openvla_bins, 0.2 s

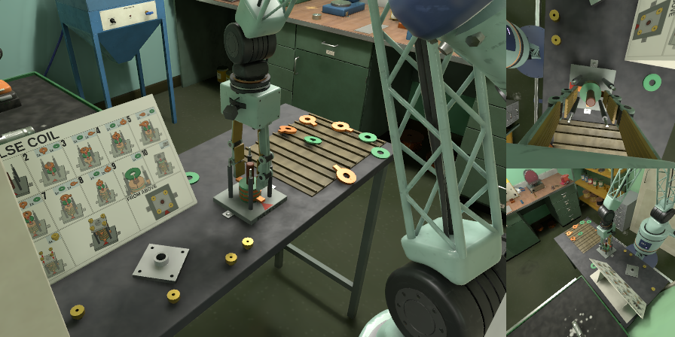R -7 14 1080, 0 83 56, -73 -38 57, 68. Base. Camera 693, 0 -83 -55

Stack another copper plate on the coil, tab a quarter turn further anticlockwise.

128 112 117 128 128 128 107 128 128 128
